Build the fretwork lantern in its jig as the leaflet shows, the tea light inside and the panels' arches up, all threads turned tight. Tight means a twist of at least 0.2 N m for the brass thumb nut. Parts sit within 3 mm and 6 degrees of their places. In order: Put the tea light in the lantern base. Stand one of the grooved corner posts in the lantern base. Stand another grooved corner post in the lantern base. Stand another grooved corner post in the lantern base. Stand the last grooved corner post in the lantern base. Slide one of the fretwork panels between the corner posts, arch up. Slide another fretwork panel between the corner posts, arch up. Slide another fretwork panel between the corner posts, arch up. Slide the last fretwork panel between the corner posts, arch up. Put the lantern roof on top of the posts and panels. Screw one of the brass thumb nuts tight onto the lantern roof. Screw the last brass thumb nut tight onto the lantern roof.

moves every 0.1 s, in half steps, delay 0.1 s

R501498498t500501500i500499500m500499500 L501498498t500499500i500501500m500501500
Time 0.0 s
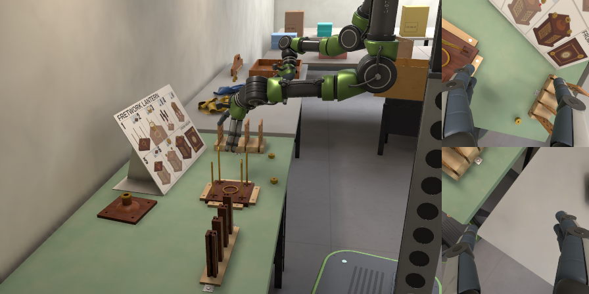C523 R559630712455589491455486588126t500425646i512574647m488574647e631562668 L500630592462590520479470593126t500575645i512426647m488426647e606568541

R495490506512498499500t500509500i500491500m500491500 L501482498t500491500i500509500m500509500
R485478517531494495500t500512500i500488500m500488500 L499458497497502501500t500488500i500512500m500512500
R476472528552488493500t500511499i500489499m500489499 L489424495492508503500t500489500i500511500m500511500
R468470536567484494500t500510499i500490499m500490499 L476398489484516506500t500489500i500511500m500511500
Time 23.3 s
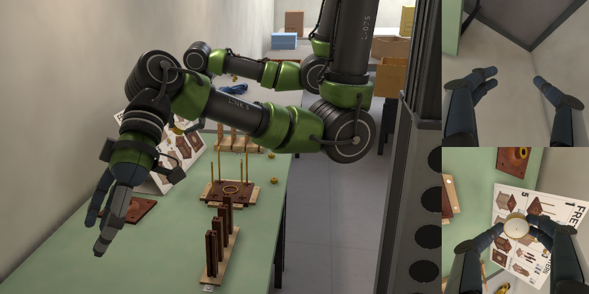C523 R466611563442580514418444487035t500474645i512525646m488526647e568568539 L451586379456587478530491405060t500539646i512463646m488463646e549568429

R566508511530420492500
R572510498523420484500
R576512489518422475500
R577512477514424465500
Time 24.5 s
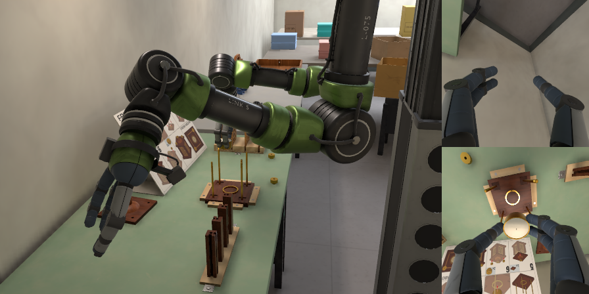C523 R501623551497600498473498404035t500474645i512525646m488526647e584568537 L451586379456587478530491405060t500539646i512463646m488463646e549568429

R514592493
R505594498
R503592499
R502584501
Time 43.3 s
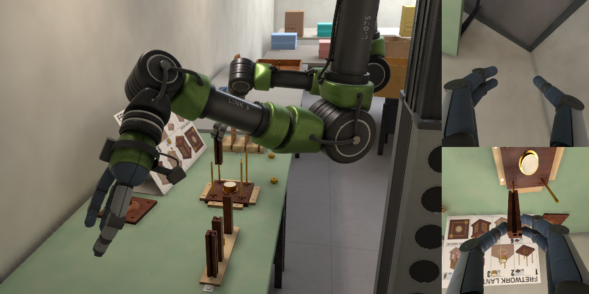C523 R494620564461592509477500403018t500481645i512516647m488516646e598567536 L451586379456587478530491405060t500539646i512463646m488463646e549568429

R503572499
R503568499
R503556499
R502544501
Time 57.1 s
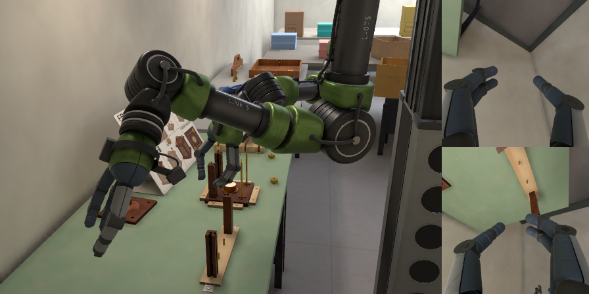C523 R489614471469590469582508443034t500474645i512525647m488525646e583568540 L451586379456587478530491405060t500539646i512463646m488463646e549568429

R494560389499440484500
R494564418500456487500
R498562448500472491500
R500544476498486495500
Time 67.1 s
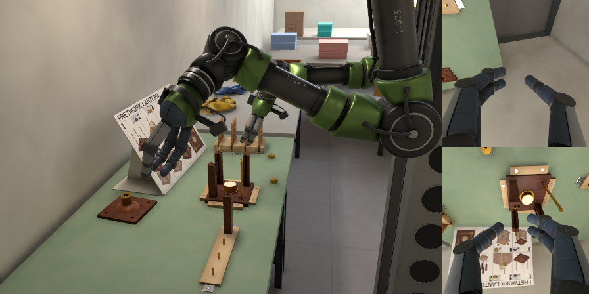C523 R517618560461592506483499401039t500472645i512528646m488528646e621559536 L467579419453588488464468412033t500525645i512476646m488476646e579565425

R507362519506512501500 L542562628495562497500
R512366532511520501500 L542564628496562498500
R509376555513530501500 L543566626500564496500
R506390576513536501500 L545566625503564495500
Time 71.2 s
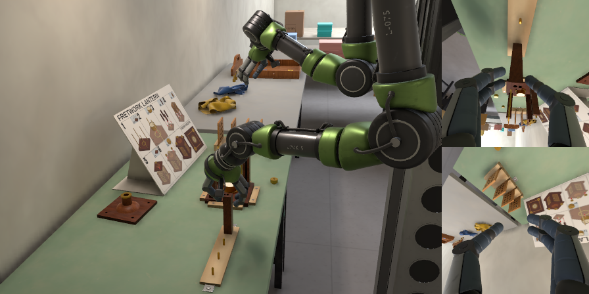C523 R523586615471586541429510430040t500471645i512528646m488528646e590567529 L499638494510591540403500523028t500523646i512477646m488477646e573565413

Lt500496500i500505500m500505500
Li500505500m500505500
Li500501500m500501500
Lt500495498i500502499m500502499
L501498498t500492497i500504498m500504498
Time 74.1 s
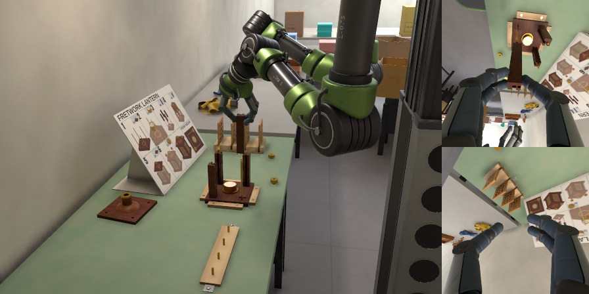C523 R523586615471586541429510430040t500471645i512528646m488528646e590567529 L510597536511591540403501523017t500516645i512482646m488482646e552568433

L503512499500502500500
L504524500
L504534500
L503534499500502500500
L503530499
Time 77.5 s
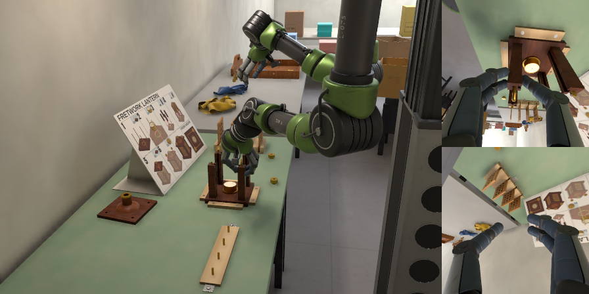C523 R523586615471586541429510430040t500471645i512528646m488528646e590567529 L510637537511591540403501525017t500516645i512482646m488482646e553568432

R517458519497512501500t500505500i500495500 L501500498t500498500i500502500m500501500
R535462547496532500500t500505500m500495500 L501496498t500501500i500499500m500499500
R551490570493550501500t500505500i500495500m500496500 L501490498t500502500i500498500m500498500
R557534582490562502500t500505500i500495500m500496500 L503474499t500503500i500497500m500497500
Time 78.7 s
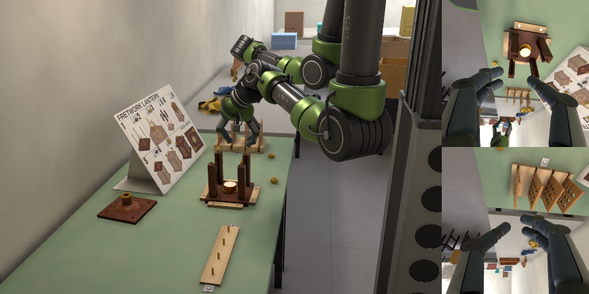C523 R536615642504591542400501506018t500483645i512517646m488518646e571567549 L508609531504591541401498515039t500529645i512472646m488472646e555568426

R498584514498530504500 L470416389502448519500
R500550504499514502500i500501500 L467430376502442519500
R501524498 L463438372500440518500
L459444370499438515500
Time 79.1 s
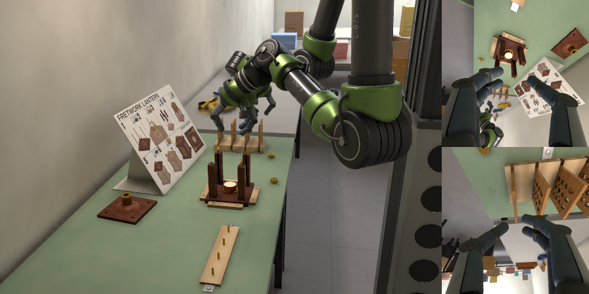C523 R536628645510591540403500523022t500480645i512519647m488518646e565565558 L503595513484590541402488487040t500529645i512472646m488472646e559567416

L455450371499438513500
L450454371498438508500
L447456372498438504500
L443458372500438500500
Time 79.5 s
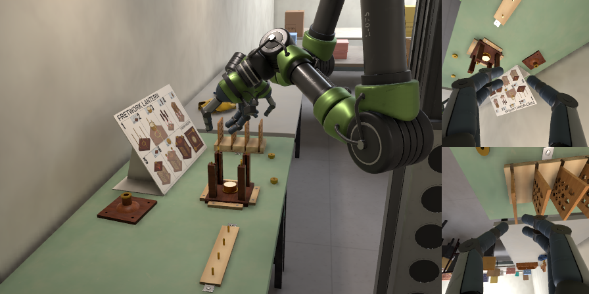C523 R536628645510591540403500523022t500480645i512519647m488518646e564565558 L494587492466588532413483454040t500529645i512472646m488472646e563565408

L443462372501438498500
L439466370504438495500
L438470369507440494500
L436476368509442495500
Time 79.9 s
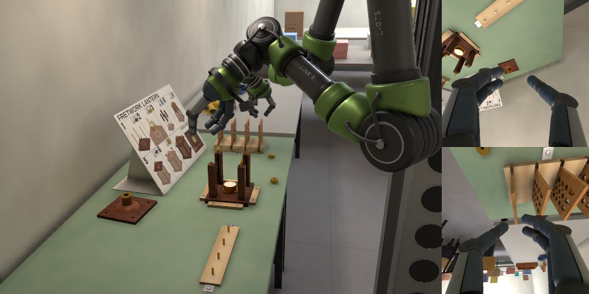C523 R536628645510591540403500523022t500480645i512519647m488518646e564565558 L483580469458589520436487425040t500529645i512472646m488472646e570565411

L436480368508442497500
L435486370507444499500
L433488369504446500500
L434496367503450504500
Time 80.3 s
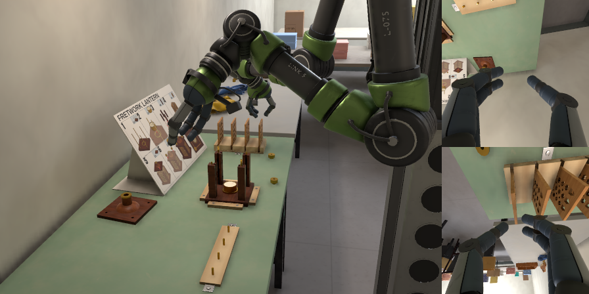C523 R536628645510591540403500523022t500480645i512519647m488518646e564565558 L474577451456589512458491409040t500529645i512472646m488472646e572566417

L434504367502452505500
L437518371499456506500
L441530380499460506500
L456544406497468505500
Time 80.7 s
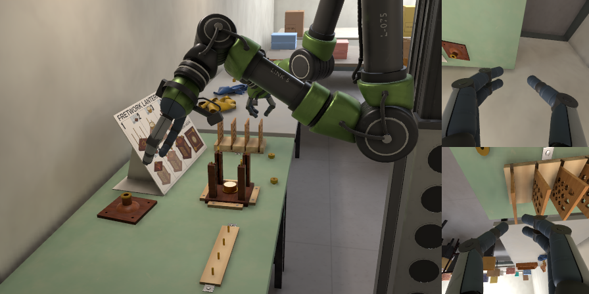C523 R536628645510591540403500523022t500480645i512519647m488518646e564565558 L463578430452588501483492402040t500529645i512472646m488472646e569567425

L470552437498478504500
L485542466
hold
hold
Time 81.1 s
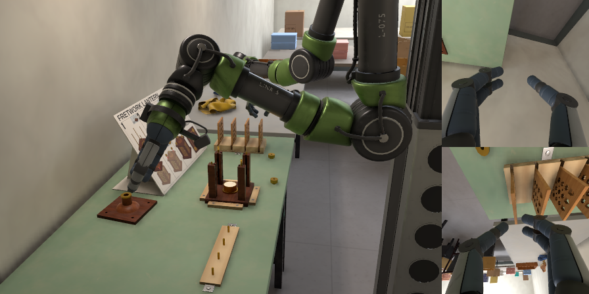C523 R536628645510591540403500523022t500480645i512519647m488518646e564565558 L457585420451587495495492400040t500529645i512472646m488472646e566567428

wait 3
L501500498
L499500497
hold
hold
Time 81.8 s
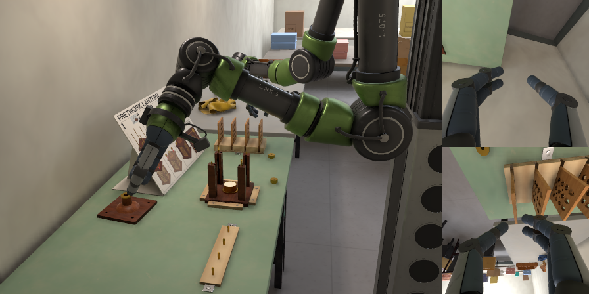C523 R536628645510591540403500523022t500480645i512519647m488518646e564565558 L457586420451587495496491400040t500529645i512472646m488472646e566567428

L501500498
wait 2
R501514498
R499528497
R499542497497500501500
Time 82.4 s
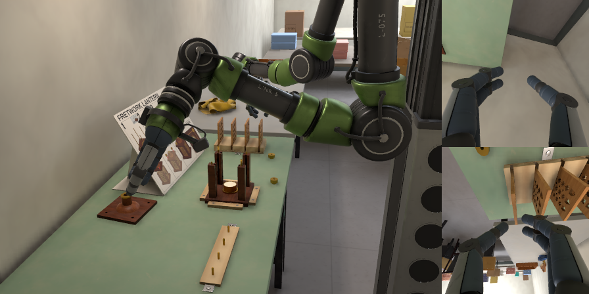C523 R536629645510591540403500523022t500480645i512519647m488518646e564565558 L457586419451587495496491400040t500529645i512472646m488472646e566567428

R499548497
R502546496
R504540497
R503526499
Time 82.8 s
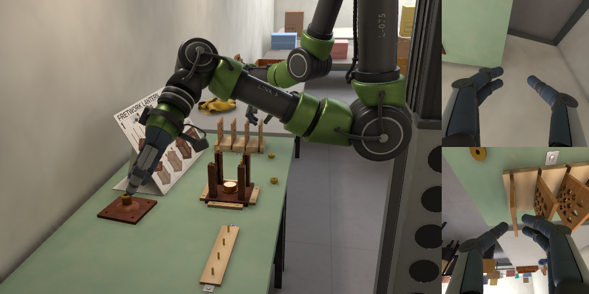C523 R535637645510591539403500523022t500480645i512519647m488518646e563564560 L457586420451587495496491400040t500529645i512472646m488472646e566567428

hold
R501504498
hold
hold
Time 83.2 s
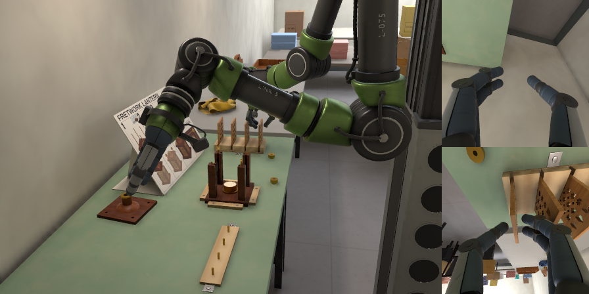C523 R535640645509592539403500523022t500480645i512519647m488518646e562564561 L457586420451587495496491400040t500529645i512472646m488472646e566567428

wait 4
R502498496
hold
hold
hold
Rt500504500i500496500m500496500
R502500501i500495500
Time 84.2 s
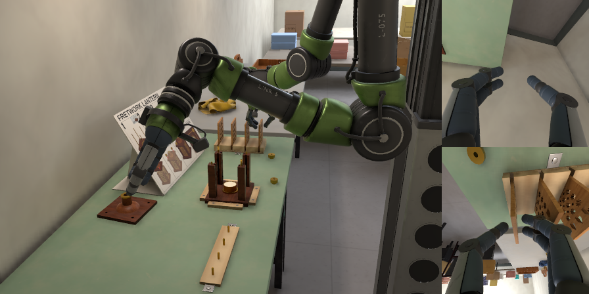C523 R535640645509592539403500523020t500480645i512518647m488518646e562564560 L457586419451587495496491400040t500529645i512472646m488472646e566567428

Rt500504500i500495500m500495500
Rt500504500i500495500m500495500
Rt500504500i500495500m500495500
Rt500504500i500495500m500495500
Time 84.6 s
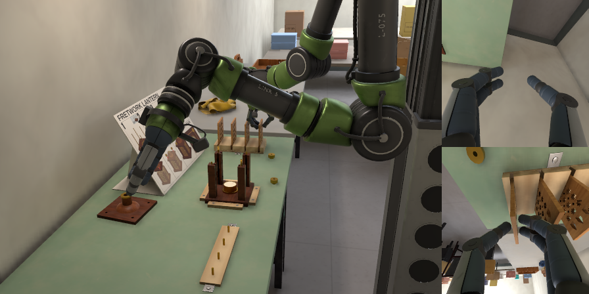C523 R535640645509592539403500523010t500485645i512513647m488513647e562564561 L457586420451587495496491400040t500529645i512472646m488472646e566567428

Rt500504500i500495500m500495500
R501498498t500504500i500495500m500495500
Rt500499500i500497500m500498500
R501496498t500503498i500497498m500498498
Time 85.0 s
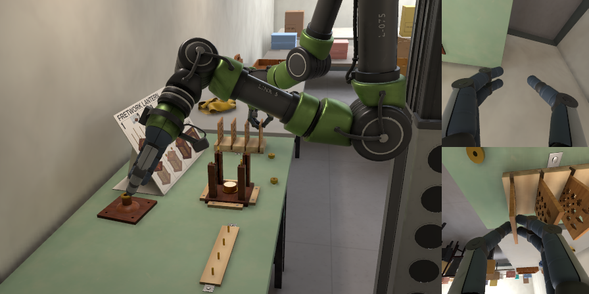C523 R535640645509592539403500523003t500488646i512508647m488508647e562564561 L457586419451587495496491400040t500529645i512472646m488472646e566567428

R501480498t500508496i500495497m500495497
R501462498t500511496i500494497m500494497
R502442496
R498430490503494499500i500493497
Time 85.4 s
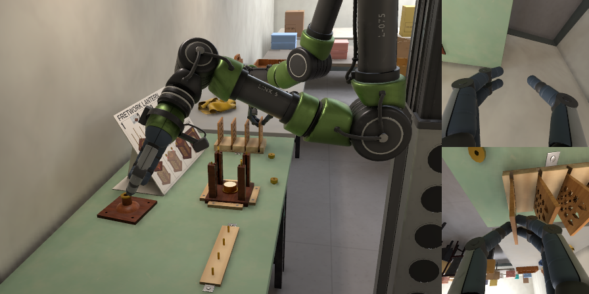C523 R535637645509592539403500523001t500489645i512508646m488508646e563564560 L457586420451587495496491400040t500529645i512472646m488472646e566567428

R490416473502482501500t500508496
R483406452500466500500m500493497
R474400433499452502500 L502500496
R470400418499444502500
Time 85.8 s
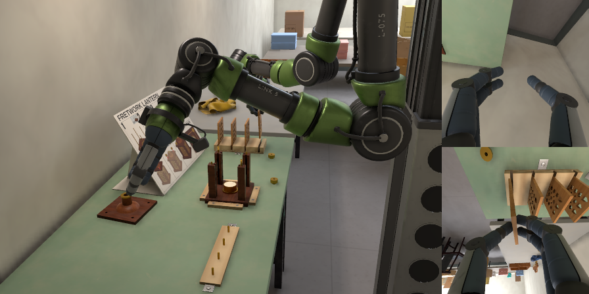C523 R532621639503591540400499508001t500490644i512508646m488508646e568567551 L457586420451587495496491400040t500529645i512472646m488472646e566567428

R467406405499438502500
R464412397499438502500
R464422393499438502500
R463428390499440502500
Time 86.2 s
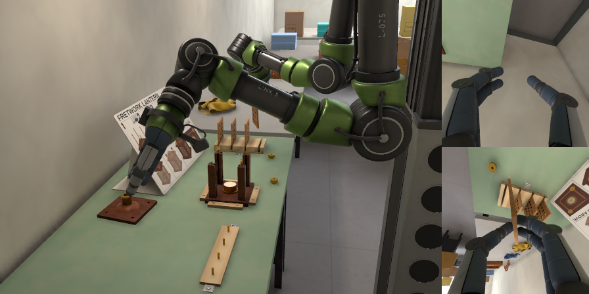C523 R527608625490592539402499478001t500490644i512508646m488508646e576568541 L457586419451587495496491400040t500529645i512472646m488472646e566567428

R463436386499440502500
R462440383499442502500
R463446381497442501500
R464454379497442501500
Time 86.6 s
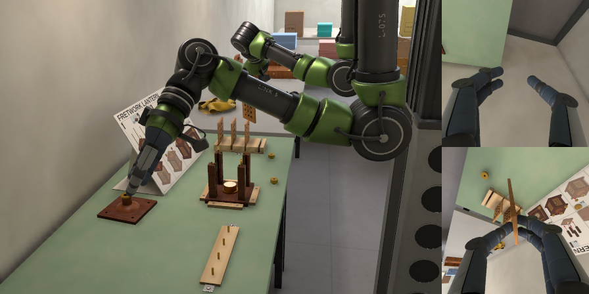C523 R520597606477592533415498447001t500490644i512508646m488508646e586568533 L457586419451587495496491400040t500529645i512472646m488472646e566567428

R463464377496440503500
R462474374496438503500
R460490373495436502500
R459506375496436500500
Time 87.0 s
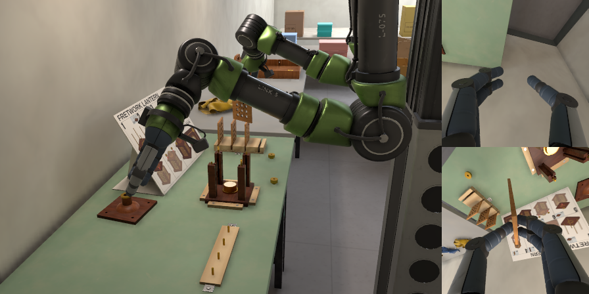C523 R512592583466592521442497419001t500490644i512508646m488508646e598566531 L457586419451587495496491400040t500529645i512472646m488472646e566567428

R460528382496438500500
R464548393497444501500
R474558419496456503500
R483560448496472503500
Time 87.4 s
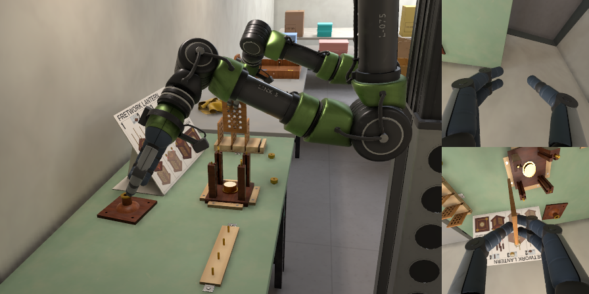C523 R506596567462592509467496406001t500490644i512508646m488508646e604565533 L457586419451587495496491400040t500529645i512472646m488472646e566567428

R493542472497486501500
R499524488
hold
hold
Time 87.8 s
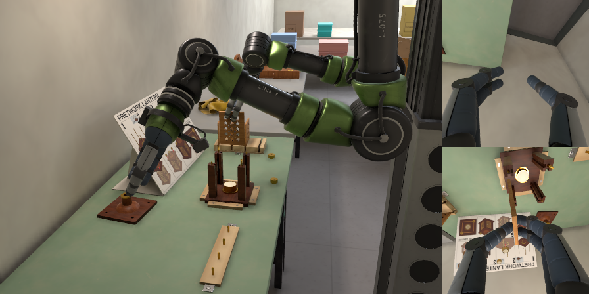C523 R505603562461592505476495403001t500490644i512508646m488508646e607564535 L457586419451587495496491400040t500529645i512472646m488472646e566567428

hold
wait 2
R502512501496496503500t500507497
R502526501496492505500
R504536502496492503500
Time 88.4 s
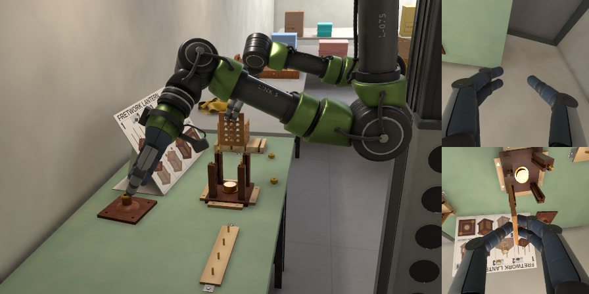C523 R505604562461592503477494403001t500489644i512508646m488508646e607564535 L457586419451587495496491400040t500529645i512472646m488472646e566567428

R504538500496494503500
R504534500
R503528499499498502500
R502518501
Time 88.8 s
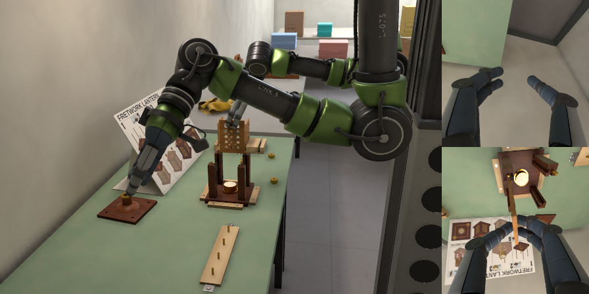C523 R505610562459591500480492402001t500489644i512508646m488508646e609563534 L457586419451587495496491400040t500529645i512472646m488472646e566567428

hold
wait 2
R501500498
hold
R501512498
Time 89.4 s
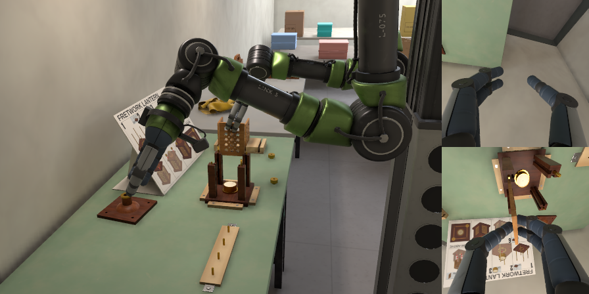C523 R505612562459591500481492402001t500489644i512508646m488508646e610563533 L457586419451587495496491400040t500529645i512472646m488472646e566567428

R502530501
R502552501
R502566501
R503572499
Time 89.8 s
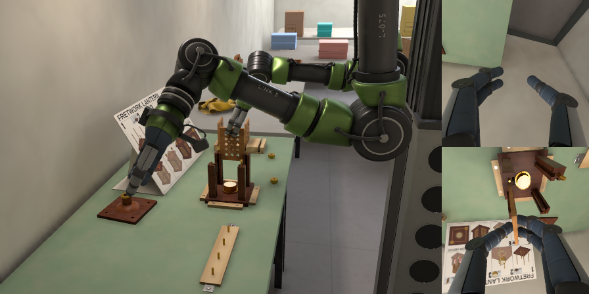C523 R505617562459591500481492402001t500489644i512508646m488508646e610563533 L457586419451587495496491400040t500529645i512472646m488472646e566567428

R503574499
R503574499
R502572501501500498500
R502562501
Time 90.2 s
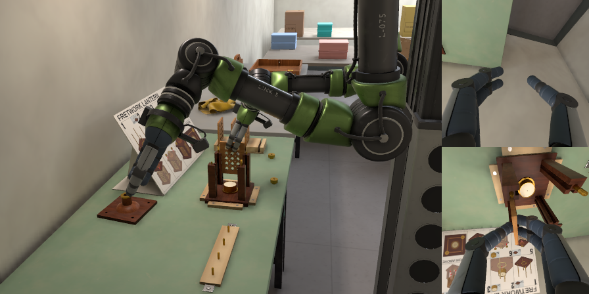C523 R505630562459591500481492402001t500489644i512508646m488508646e609564534 L457586419451587495496491400040t500529645i512472646m488472646e566567428

R501550498t500507498i500492496
R503534499
hold
hold
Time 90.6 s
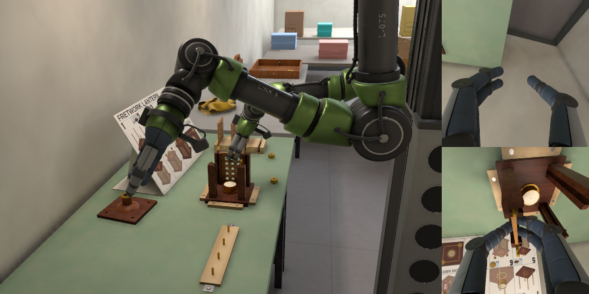C523 R505638562460592501481492402001t500489645i512508646m488508646e607564534 L457586419451587495496491400040t500529645i512472646m488472646e566567428

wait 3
Rt500504499i500496499m500497499
R500500500t500499500i500499500m500500501
R500496500t500498500i500501500m500502500
R500490500t500497500i500503500m500503500
R500474500t500497500i500504500m500504500
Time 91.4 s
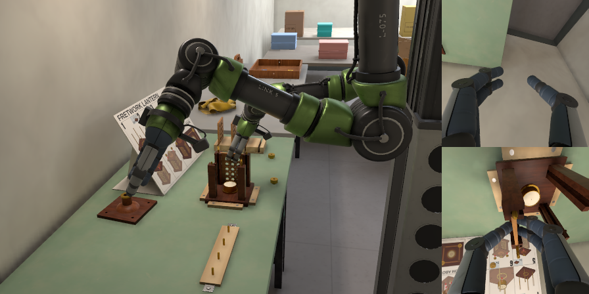C523 R505638562460592501481492402004t500488645i512509647m488509647e607564534 L457586419451587495496491400040t500529645i512472646m488472646e566567428

R502456501500502500500t500493500i500509500m500508500
R503438512500508500500t500495500m500507500
R504424529501518503500t500496500i500506500m500506500
R506422558503536504500
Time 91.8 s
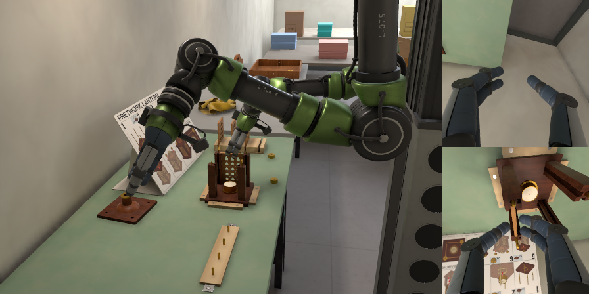C523 R505632562460592501479492402017t500482645i512516646m488516646e608564534 L457586419451587495496491400040t500529645i512472646m488472646e566567428

R510426587505554504500
R515436609503566504500
R522446618503572504500
R531458623500572504500
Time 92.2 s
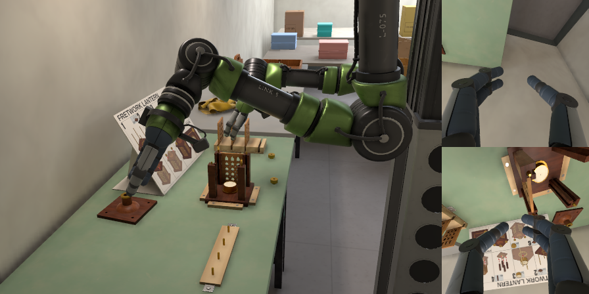C523 R506619577460591515451493413021t500480645i512519646m488519647e602565531 L457586419451587495496491400040t500529645i512472646m488472646e566567428

R536466625497574505500
R543474626497574507500
R546478628497572507500
R544486629497572505500
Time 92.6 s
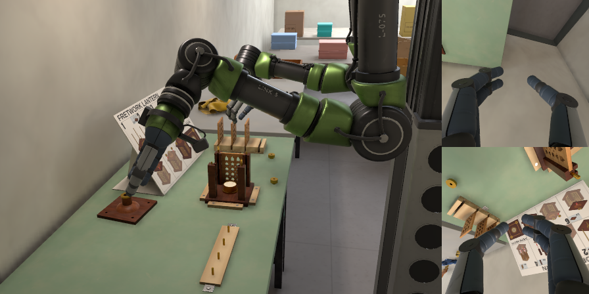C523 R512613598466590529421489440021t500480645i512519646m488519647e591567530 L457586419451587495496491400040t500529645i512472646m488472646e566567428

R540494631499570502500
R533504632502570496500
R526512634502568492500
R520520633500568487500
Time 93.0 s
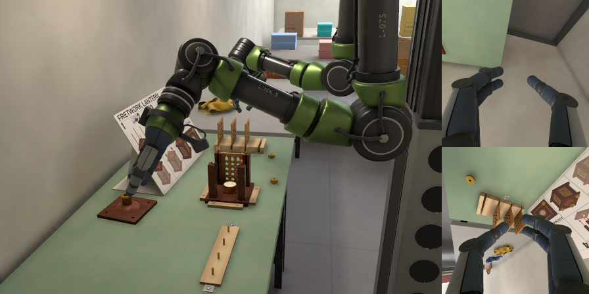C523 R518613620479590539404488475021t500480645i512519646m488519647e577568540 L457586419451587495496491400040t500529645i512472646m488472646e566567428

R512530629498564486500
R508546619496558485500
R506560605496550485500
R506566571496534489500
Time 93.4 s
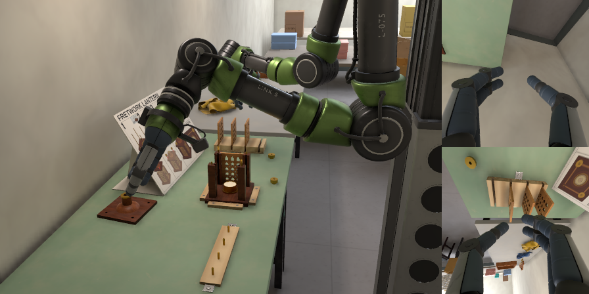C523 R521618638498591542400494507021t500480645i512519646m488519647e564566554 L457586419451587495496491400040t500529645i512472646m488472646e566567428

R505562542499520493500
R504542515
hold
R503506499500502500500
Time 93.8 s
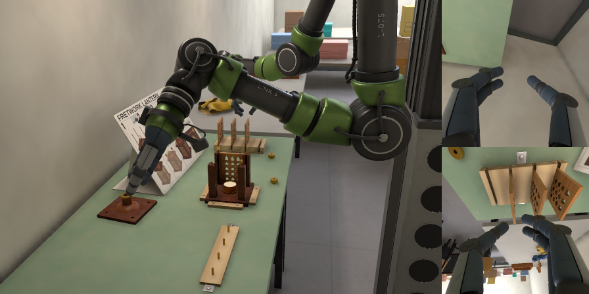C523 R521628648509591540403500522021t500480645i512519646m488519647e555560566 L457586420451587495496491400040t500529645i512472646m488472646e566567428

hold
hold
hold
R504522497
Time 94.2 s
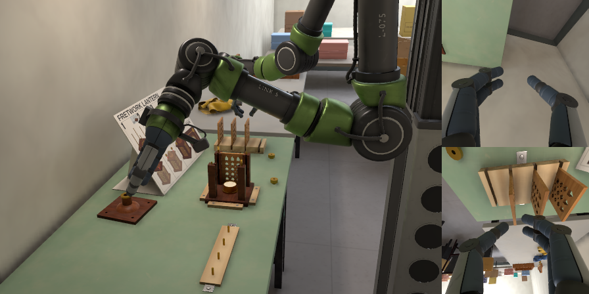C523 R522629648510591540403500523021t500480645i512519646m488519647e554560566 L457586419451587495496491400040t500529645i512472646m488472646e566567428

R504544495
R505558494
R504556497
R502540496
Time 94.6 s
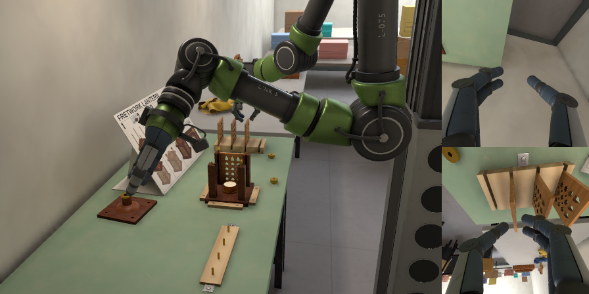C523 R522636648510591540403500523021t500480645i512519646m488519647e553559568 L457586419451587495496491400040t500529645i512472646m488472646e566567428

hold
hold
R501500498
hold
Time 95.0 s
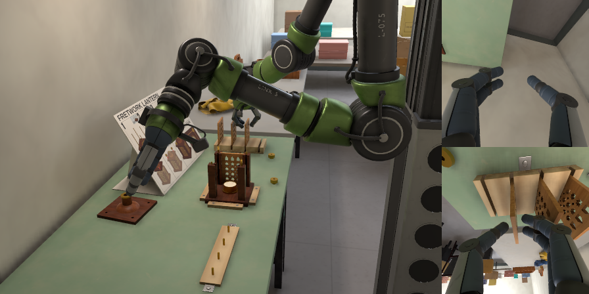C523 R522640648510591540403500523021t500480645i512519646m488519647e553559569 L457586419451587495496491400040t500529645i512472646m488472646e566567428

hold
R502498501t500504500i500495500m500495500
R502500501497500501500
Rt500504500i500495500m500495500
Rt500504500i500495500m500495500
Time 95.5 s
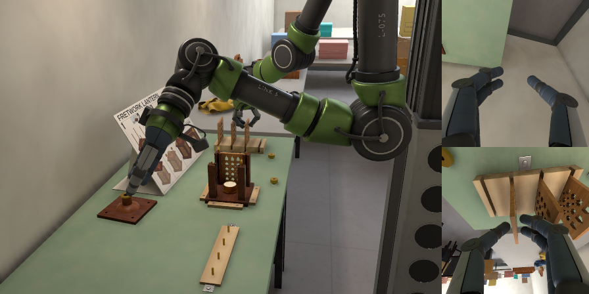C523 R522640648509592539403500523014t500483645i512515647m488515647e552559569 L457586419451587495496491400040t500529645i512472646m488472646e566567428

Rt500504500i500495500m500495500
Rt500504500i500495500m500495500
Rt500504500i500495500m500495500
Rt500504500i500495500m500495500
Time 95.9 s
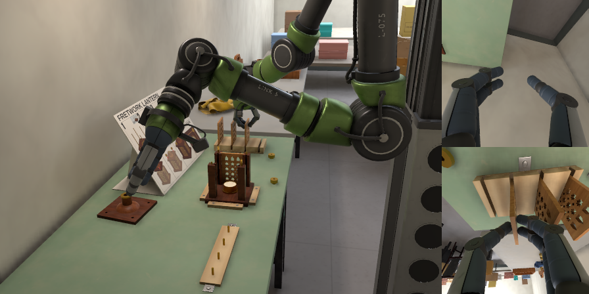C523 R522640648509592539403500523005t500488645i512510647m488510647e552558569 L457586419451587495496491400040t500529645i512472646m488472646e566567428

Rt500501500i500499500m500499500
R503496499t500504498i500497498m500497498
R503478499t500508496i500494497m500494497
R503458499t500510495i500493496m500493496
R500436496502498501500t500509496m500493497
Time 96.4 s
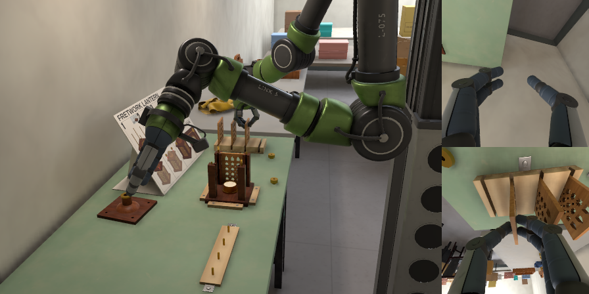C523 R522639648509592539403500523002t500489645i512508647m488508647e553559568 L457586419451587495496491400040t500529645i512472646m488472646e566567428

R500424487500494500500i500492497m500492497
R494412462500480500500
R488404437500466500500
R482404407502452501500
